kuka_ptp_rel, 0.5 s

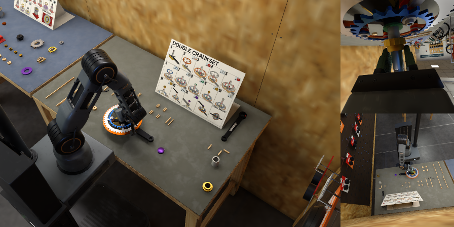R joints 22 30 138 76 54 15, 376 30 106, 24 75 -61, -95 30 0, 32. Torso joints 584. Base. Camera -278 -723 1273, 51 36 -78, 58 -82 0

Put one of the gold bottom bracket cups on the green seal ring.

PTP_REL {A1 0.18, A2 4.09, A3 -1.00, A4 2.19, A5 -0.21, A6 -3.95}
GRIP(0.0)
